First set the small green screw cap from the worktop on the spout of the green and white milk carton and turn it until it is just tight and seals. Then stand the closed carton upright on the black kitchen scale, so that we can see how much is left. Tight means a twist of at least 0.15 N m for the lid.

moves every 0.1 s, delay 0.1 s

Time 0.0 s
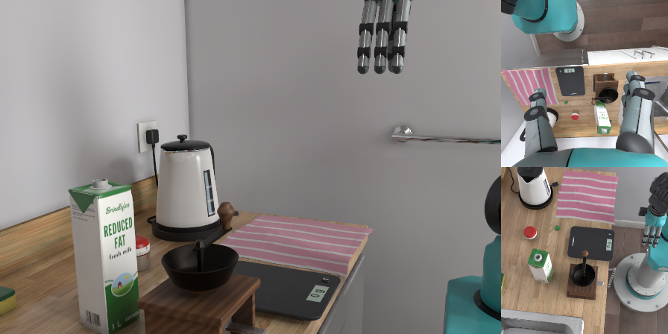C512 R544500401500600500460500408106t500436622i519562623m500562623r481562623

hold
R496501501500500501500t500503500i500496500m500496500r500496500
R490504502499500503500t500505500i500495500m500495500r500495500
R480508503497501507500
R470512505496502510500t500504500i500496500m500496500r500496500
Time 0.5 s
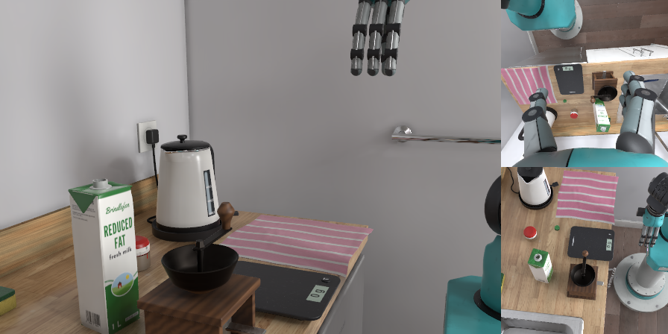C512 R541501402497600499460498408103t500440622i519558624m500558624r481558624

R460516507496502513500i500499500m500499500r500499500
R453518509496502514500t500508502i500496501m500496501r500496501
R451519509499503513500t500499500i500499500m500499500r500499500
R450519508502503511500t500501500
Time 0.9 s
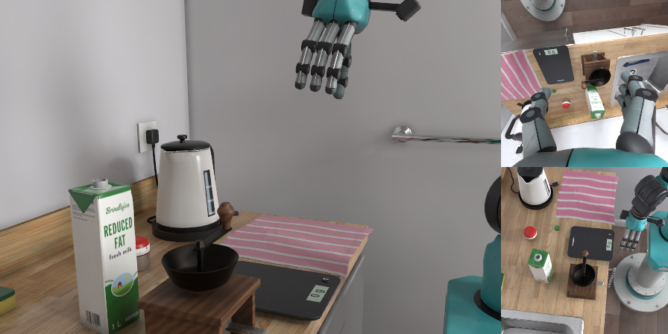C512 R523508405479598494458485410095t500445623i519555624m500555624r481555624

R450519507505503509500t500511502i500495501m500495501r500495501
R449520508507504508500t500499499i500500499m500500499r500500499
R449520508509504507500t500503500i500499500m500499500r500499500
R450519507509504506500t500495498i500503499m500503499r500503499
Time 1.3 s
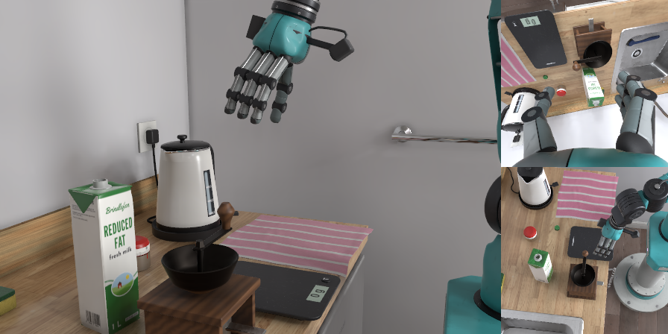C512 R502516408467595502455487412090t500448624i519553624m500553624r481553624

R449520507509504506500
R449520507509504507500
R450520507509504507500
R450519507509504507500
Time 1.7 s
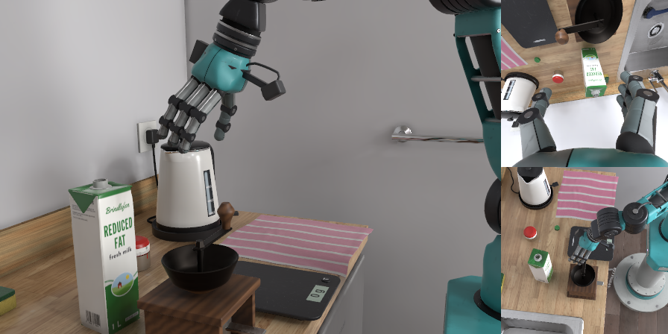C512 R477525412459589518450494413096t500444622i519555623m500555623r481555623

R452518506508504507500
R456517506508503506500
R466514505506502505500
R477510503504502503500
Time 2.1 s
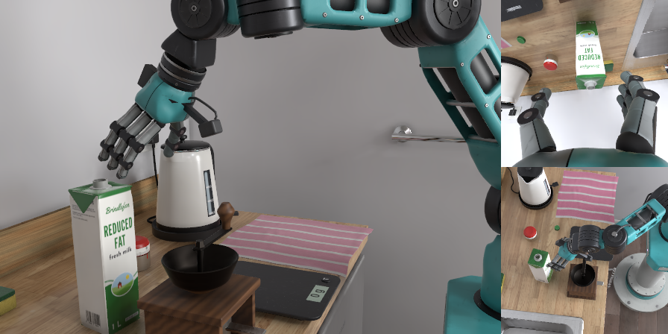C512 R460532414454584528447499415096t500444622i519555623m500555623r481555623

R488504502502501502500
R495502500
R499499501
hold
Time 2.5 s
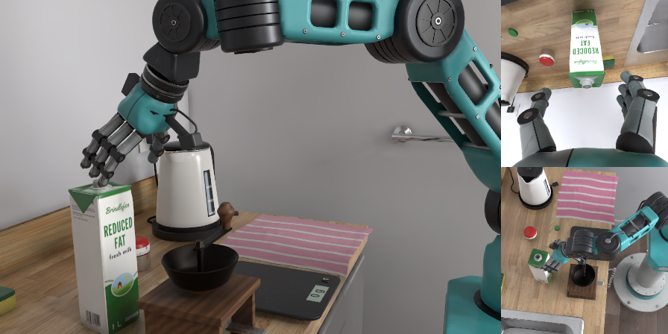C512 R455534415452582531446500416096t500444622i519555623m500555623r481555623

hold
hold
R498503500
R495507501500501500500t500503500i500499500m500499500r500498500
R490514504t500506500i500495500m500495500r500495500
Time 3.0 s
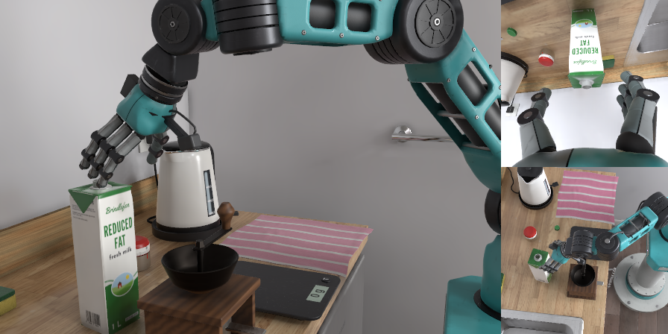C512 R455534415452582531446500416096t500444622i519555623m500555623r481555623

R486521506500501500500
R482527509i500495500m500495500r500495500
R481530510i500496500m500496500r500496500
R484528511t500501500
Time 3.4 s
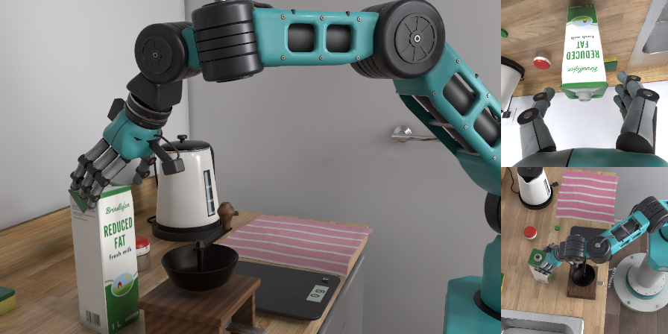C512 R448544418453582532445500417085t500449622i519550623m500550623r481549623

R487523508t500502500i500498500m500498500
R491515506t500501500r500498500
R495508503t500509501i500494501m500494501r500494501
R498503501t500501500i500499500m500499500r500499500
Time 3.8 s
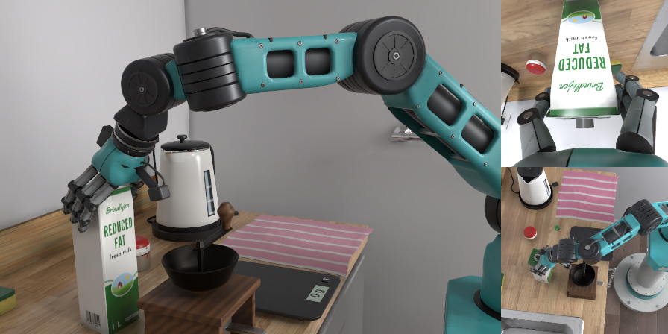C512 R443552421452582531445500417080t500452622i519546623m500546623r481546623

Rt500505500i500497500m500497500r500498500
Rt500498499i500502499m500502499r500502499
Ri500499500m500499500r500499500
Rt500502500i500496500m500496500r500496500
Rt500506500i500492500m500492500r500492500
Rt500510500i500490500m500490500r500490500
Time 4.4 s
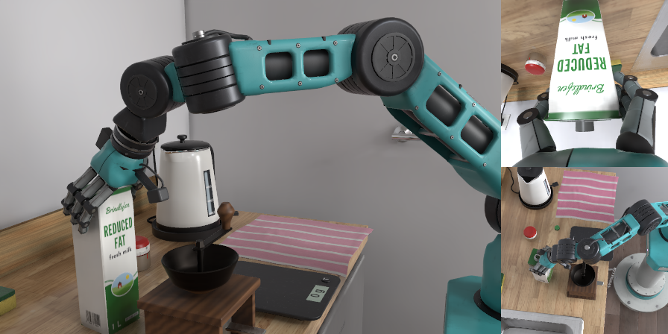C512 R443553422452582531445500417076t500453622i519544623m500544623r481544623

Rt500511500i500495500m500495500r500495500
Rt500505500i500500499m500500499r500500499
Rt500509500i500493500m500493500r500493500
Rt500523497i500485499m500485499r500485499
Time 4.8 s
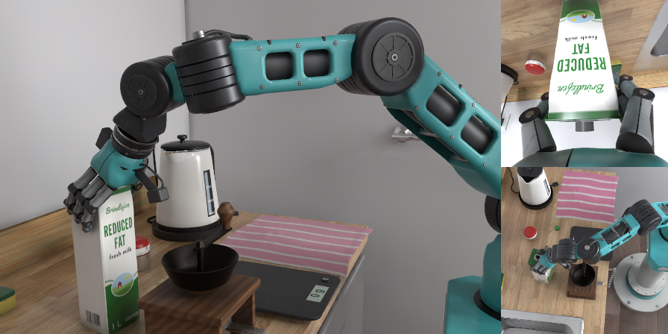C512 R443553422452582532445500417065t500459622i519539623m500539623r481539623

Rt500534492i500479498m500479498r500479498
hold
Rt500537489i500478496m500478496r500478496
Rt500536490
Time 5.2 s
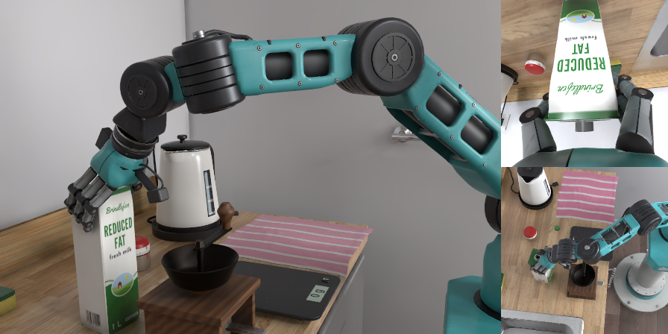C512 R443553421452582531445500416061t500461622i519536623m500536623r481536623

hold
R501499500
R501496500
R501492501
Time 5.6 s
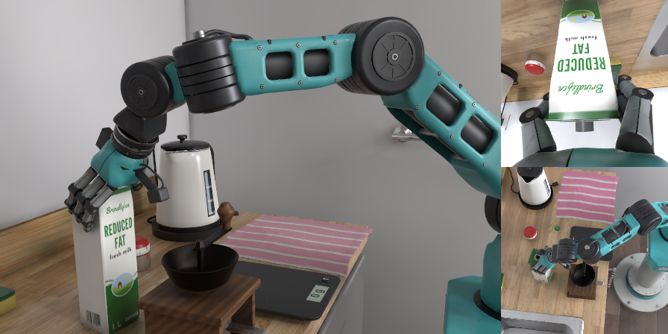C512 R443553422453582531445500416060t500461622i519536623m500536623r481536623

R505487505
R510483511500498501500
R519483520500496501500
R526488527500494500500
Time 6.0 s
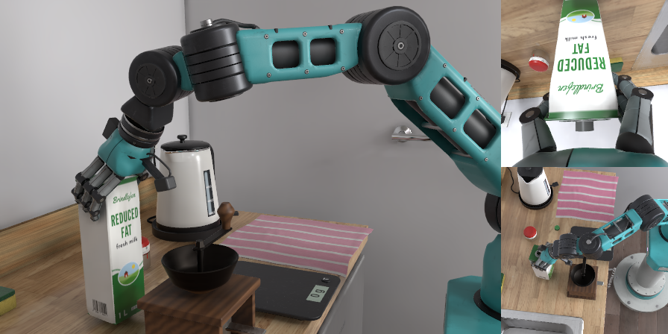C512 R446549425451582530447500415060t500461622i519536623m500536623r481536623

R532493532500493500500
R533498534500493500500
R530501532500493500500
R524505525500494499500
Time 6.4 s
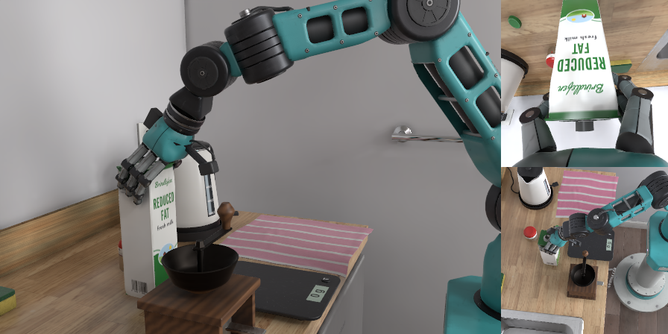C512 R458547439448582526455500411060t500461622i519536623m500536623r481536623

R517508517
R510510509500498500500
R504509503
R501506501
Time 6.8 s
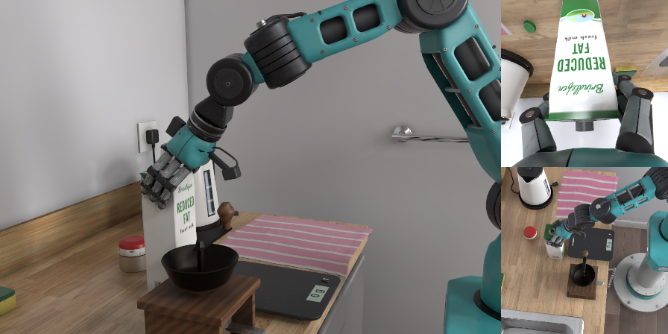C512 R465552445447582523460500408060t500461622i519536623m500536623r481536623

R500503499
R501502500
hold
hold
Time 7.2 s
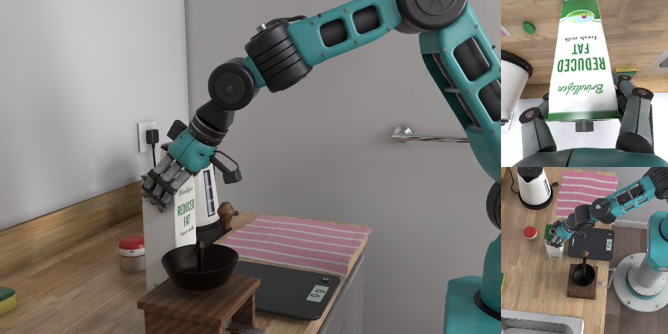C512 R464553445447582523460500408060t500461622i519536623m500536623r481536623

R500504500t500529494i500484498m500479497r500484498
Rt500525497i500489500m500486500r500490500
Rt500509503i500513502m500501503r500513502
R501504499t500489504i500531498m500515503r500531498
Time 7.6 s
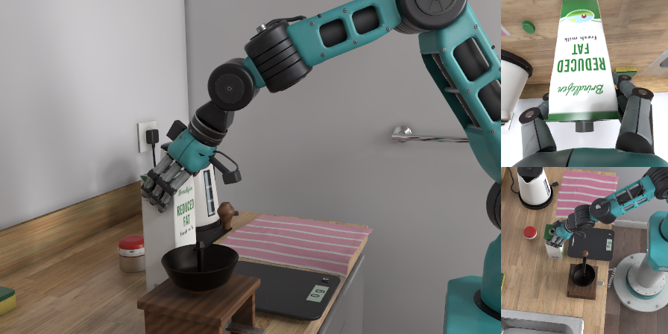C512 R464553445447581523460500408062t500461622i519539624m500538624r481539624

Rt500477500i500542488m500520500r500543488
Rt500477498m500521497
Rt500483497i500522487m500514497r500522487
Rt500491498r500511492
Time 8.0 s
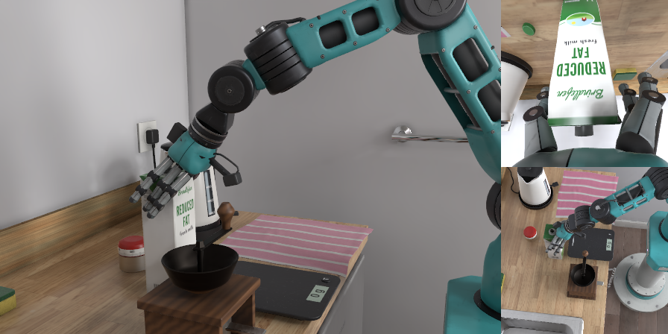C512 R464554445447582523460500408104t500441623i519579613m500560624r481580613

Ri500507495r500506495
R501499500t500498499
R503495499
R506490498
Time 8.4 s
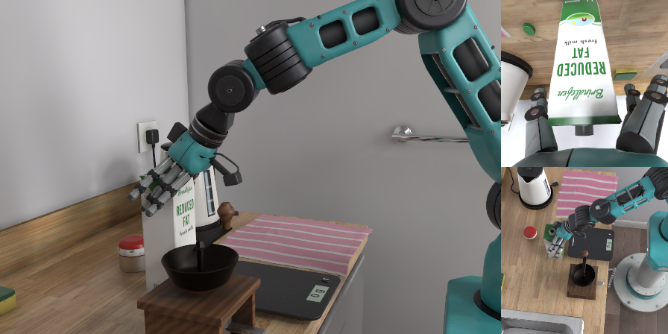C512 R465553445447582523460500408106t500437622i519586608m500563623r481586609

R511481495
R516473493
R521470495500499499500
R524472500500498498500t500502500m500498500
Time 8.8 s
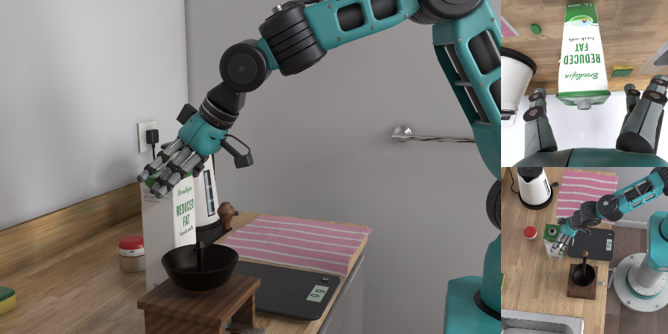C512 R470544443447582523460500408106t500436622i519586608m500563623r481586608

R527481510500497495500t500505500m500494500
R529491521501495493500t500508500m500492500
R530502531501493491500t500510500m500490500
R530510536501491490500t500510500m500490500
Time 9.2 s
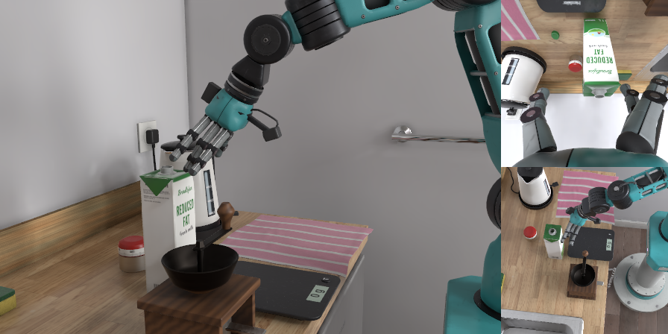C512 R482538448452585521466504406098t500442622i519586608m500556623r481586608

R526517539500490488500t500509500m500489500
R520520539500490488500t500507500m500489500
R510527536499491487500t500506500m500489500
R501533533497492486500t500506499m500489500
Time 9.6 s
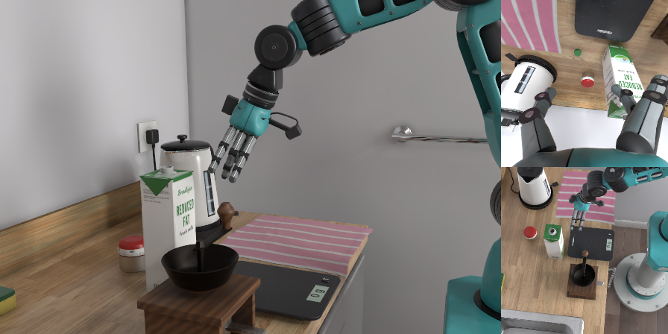C512 R492545465465592515481509402076t500452623i519586608m500543623r481586608

R491539530496492485500t500507499m500489500
R485541526497492486500t500507499m500489500
R478542518497493487500t500508500m500495500
R473541512496494489500t500508500m500495500
